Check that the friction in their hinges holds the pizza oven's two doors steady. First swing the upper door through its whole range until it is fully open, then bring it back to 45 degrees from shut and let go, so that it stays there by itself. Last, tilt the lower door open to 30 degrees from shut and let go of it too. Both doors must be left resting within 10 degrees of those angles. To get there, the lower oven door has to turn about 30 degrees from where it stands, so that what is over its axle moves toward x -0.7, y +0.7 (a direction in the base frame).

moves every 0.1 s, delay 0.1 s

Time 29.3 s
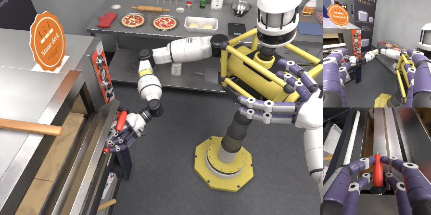C550 R424771411422521440471404504014t530482733i529522733m471512733r471491732e472754578 L592643396438520576575485565202t530617735i529383734m471383734r471617734e673738306

R522509497502502510500
R530514496503502514500
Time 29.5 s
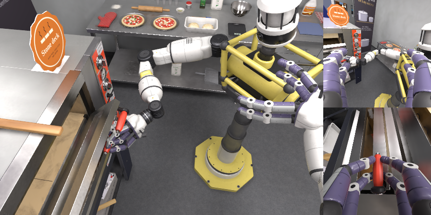C550 R426771411421517441476403504014t530483733i529523734m471513733r471491732e472756578 L592643396438520576575485565202t530617735i529383734m471383734r471617734e673738306

R534519495504503517500e506520479
R535523495504503519500e507522477
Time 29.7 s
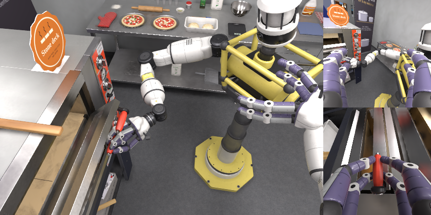C550 R431774410420510440486401502014t530483733i529522733m471513733r471491732e473759576 L592643396438520576575485565202t530617735i529383734m471383734r471617734e673738306

R533524495503503519500e508524477
R529524496503503517500e509525479
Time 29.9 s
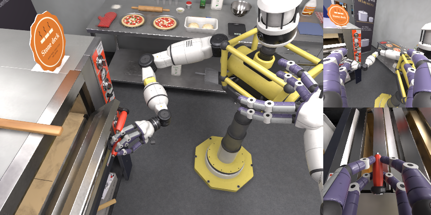C550 R436777409420500441500400500014t530483733i529522733m471513733r471491732e474762573 L592643396438520576575485565202t530617735i529383734m471383734r471617734e673738306

R525522496503503515500e509522480
R519517497502503511500e507516484
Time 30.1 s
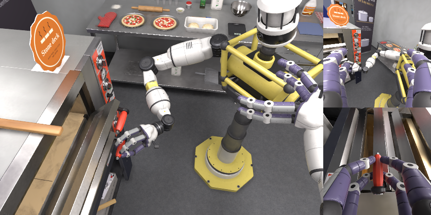C550 R441781409420491441513401498014t530483733i529522733m471513733r471491732e476767571 L592643396438520576575485565202t530617735i529383734m471383734r471617734e673738306

R514512498501503506500i500461481m500464480r500533481
R509505499500503502500
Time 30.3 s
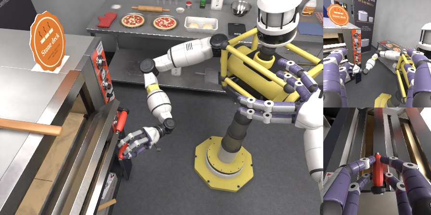C550 R444784408421485440520402497014t530483733i529522733m471513733r471491732e477769569 L592643396438520576575485565202t530617735i529383734m471383734r471617734e673738306

hold
hold
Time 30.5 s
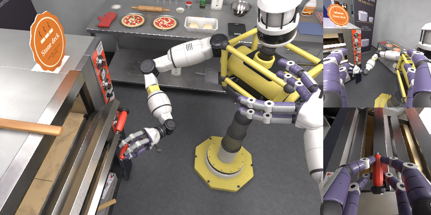C550 R444785408421485440522402496013t530483733i529522733m471512733r471491732e477770568 L592643396438520576575485565202t530617735i529383734m471383734r471617734e673738306

R505501500t499520491i500470487m500472486r500526486
Rt500507498i500489497m500490496r500509496
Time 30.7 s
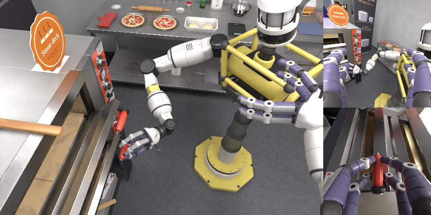C550 R444785408421485440521402496013t531483733i529522733m471512733r471491732e477770568 L592643396438520576575485565202t530617735i529383734m471383734r471617734e673738306

R506501501t500498500i500501500m500501500r500499500
R508501502t500496500i500503500m500503500r500497500
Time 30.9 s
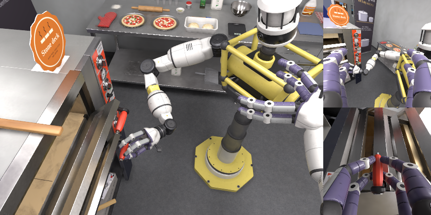C550 R444785408421485440521402496014t531483733i529522734m471513734r471490733e477770568 L592643396438520576575485565202t530617735i529383734m471383734r471617734e673738306

R511502505t499495500i500505500m500504499r500496499
R516503508t499481501i500518500m500521499r500477499
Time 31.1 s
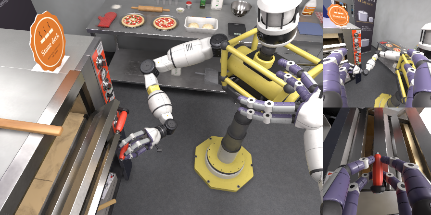C550 R445785409421485441521402496019t531480733i529524734m471517734r471485734e477770568 L592643396438520576575485565202t530617735i529383734m471383734r471617734e673738306

R525505513t499471502i500528501m500536499r500462498e503508502
R533506518t499468501i500532501m500546497r500451497e503509504
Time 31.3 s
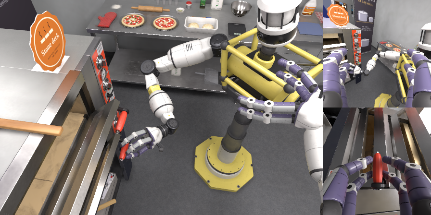C550 R448786411420485441521402496041t530468734i529535734m471529734r471473734e478772569 L592643396438520576575485565202t530617735i529383734m471383734r471617734e673738306

R535505521t500481500i500519500m500527499r500470499e504511506
R535506521i500507500m500507501r500492501e505512505
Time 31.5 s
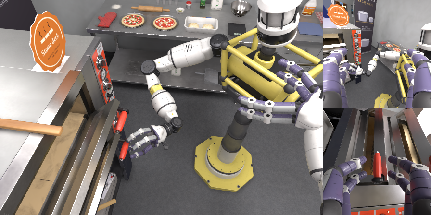C550 R456787415420486441520402496083t530447735i529555735m471559733r471441733e478773570 L592643395438520576575485565202t530617735i529383734m471383734r471617734e673738306

R537505520t500498500m500495502r500505502e506514503
R539506520r500506502e507515501
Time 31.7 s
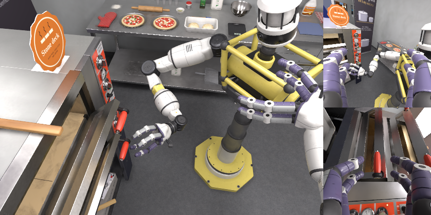C550 R463788419420486441520402496090t530443734i529558735m471561734r471438733e479775572 L592643396438520576575485565202t530617735i529383734m471383734r471617734e673738306

R538505518e508516498
R534504515e507514496
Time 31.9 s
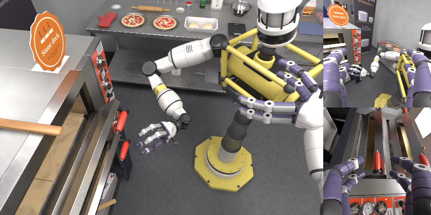C550 R471789424420486441520402496090t530442735i529558735m471558735r471441735e480778573 L592643396438520576575485565202t530617735i529383734m471383734r471617734e673738306

R527504511e506513495
R519502507e505510495
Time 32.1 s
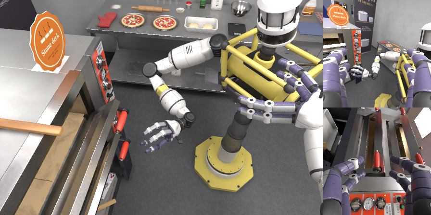C550 R478790427420486441520402496090t530442735i529558735m471558735r471442735e481780573 L592643396438520576575485565202t530617735i529383734m471383734r471617734e673738306

hold
R503500500
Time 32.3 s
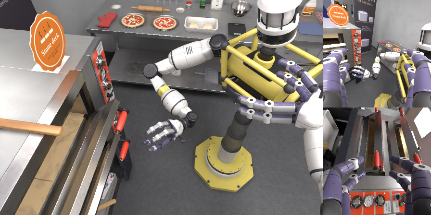C550 R481790428420486442520402496090t530442735i529558735m471558735r471442735e482782572 L592643396438520576575485565202t530617735i529383734m471383734r471617734e673738306

hold
hold
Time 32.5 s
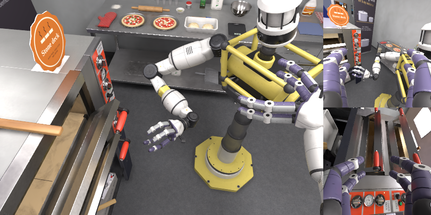C550 R482790428420485442521402496090t530442735i529558735m471558735r471442735e483782572 L592643396438520576575485565202t530617735i529383734m471383734r471617734e673738306

hold
hold
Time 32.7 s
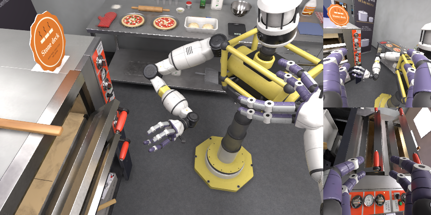C550 R482790428420485442521402497090t530442735i529558735m471558735r471442735e483783572 L592643396438520576575485565202t530617735i529383734m471383734r471617734e673738306

hold
hold
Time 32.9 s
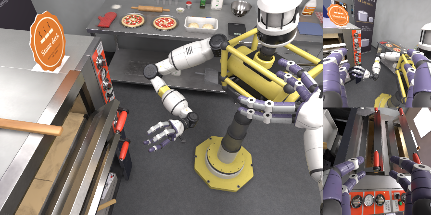C550 R482790428420485442521402497090t530442735i529558735m471558735r471442735e483783572 L592643396438520576575485565202t530617735i529383734m471383734r471617734e673738306

hold
hold
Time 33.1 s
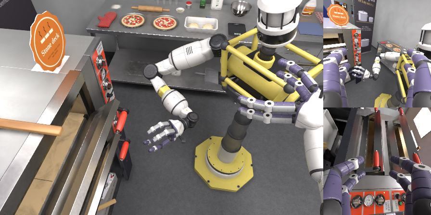C550 R482790428420485442521402497090t530442735i529558735m471558735r471442735e483783572 L592643396438520576575485565202t530617735i529383734m471383734r471617734e673738306

hold
hold
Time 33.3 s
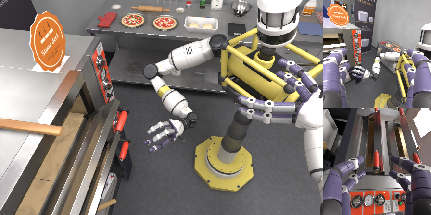C550 R482790428420485442521402497090t530442735i529558735m471558735r471442735e483783572 L592643396438520576575485565202t530617735i529383734m471383734r471617734e673738306

done
